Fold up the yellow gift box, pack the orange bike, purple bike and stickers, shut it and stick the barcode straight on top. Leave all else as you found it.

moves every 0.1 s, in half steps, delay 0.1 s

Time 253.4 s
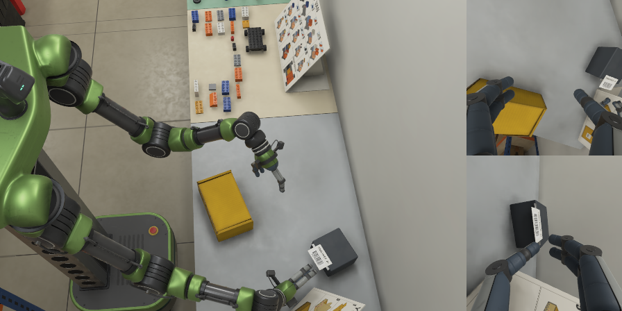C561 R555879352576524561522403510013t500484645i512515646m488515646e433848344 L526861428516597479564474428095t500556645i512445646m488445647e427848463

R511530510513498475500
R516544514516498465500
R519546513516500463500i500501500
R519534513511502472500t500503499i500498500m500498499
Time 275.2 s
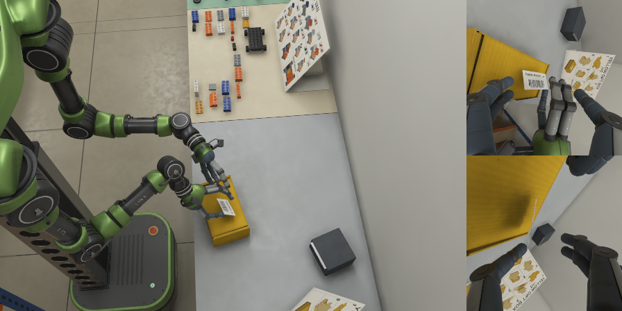C561 R486865407586550494540440569053t500464646i512534647m488534647e382827363 L482857424544565438543424451095t500556645i512445647m488444646e364827470

hold
R498500499
R497508503501500496500
R494518506500500494500
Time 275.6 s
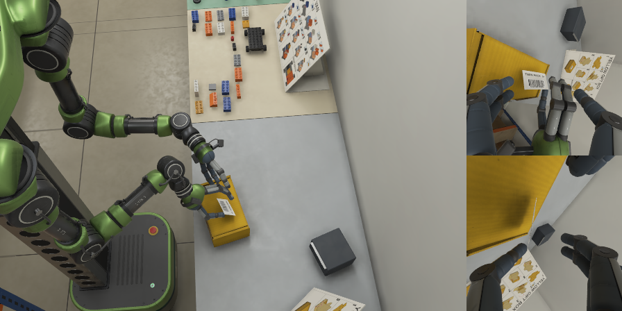C561 R486865407587550494540439569053t500464646i512534647m488534647e382827363 L482857425544565438543424451095t500556645i512445647m488444646e364827470

R492524504
R490526499 L499502497498500499500
R489526494t500500499 L506512483497500497500
R490524492 L513524466493500496500
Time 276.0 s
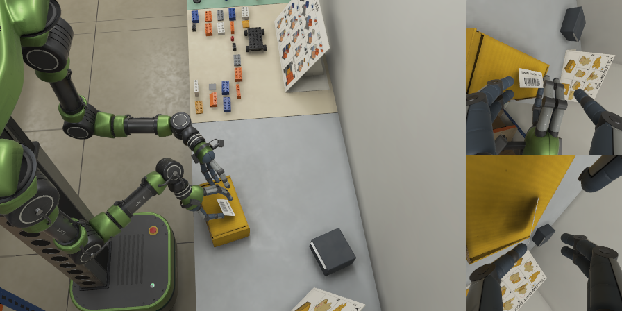C561 R485869407588548494538439569053t500464645i512534647m488534647e381827362 L483858424544564437542423452095t500556645i512445647m488444646e365827470

R490524492 L518532453492500493500
R490524492 L519536449492500493500
R492522493t500500501 L516536451493498496500
R491518495 L515534454
